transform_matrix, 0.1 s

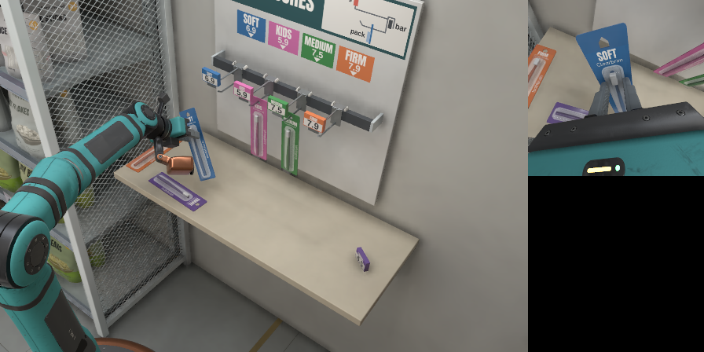R 566 346 183, 77 17 -61, 55 -67 50, 25. Camera -11 -777 1111, 46 60 -65, 82 -58 4
matrix: 0.325 0.548 0.771 0.566 0.723 -0.669 0.170 0.346 0.609 0.502 -0.614 0.183; gripper: 0.025

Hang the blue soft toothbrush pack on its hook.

matrix: 0.315 0.450 0.836 0.560 0.551 -0.803 0.225 0.331 0.773 0.390 -0.501 0.202; gripper: 0.022
